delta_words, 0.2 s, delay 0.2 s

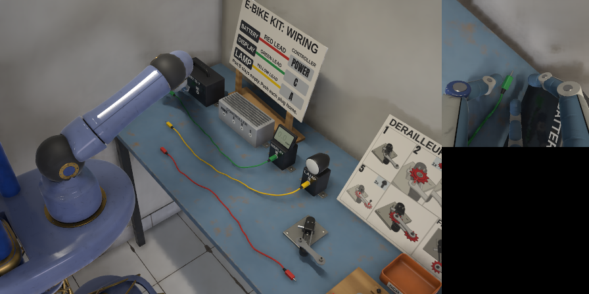R -180 990 1403, -21 74 64, 73 -31 61, 43, tips 0 -30 146, 25 15 146, -26 15 147. Base. Camera 1882, 1 68 73, 100 -1 0

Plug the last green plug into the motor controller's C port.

R right 1 down 4 away 4 ccw 1 close 6t500504500i497498500m504498500 B500500500
